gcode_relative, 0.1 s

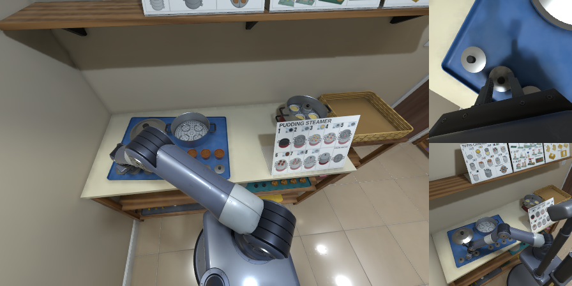R 446 545 809, 21 21 -96, 71 -71 0, 34. Base. Head -6 54. Camera 13 148 1592, 58 -6 -81, -10 -99 0

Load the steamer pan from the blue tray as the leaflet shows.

G91 G1 X0.0 Y0.0 Z0.0 A0.0 B0.0 C0.0 S0.4
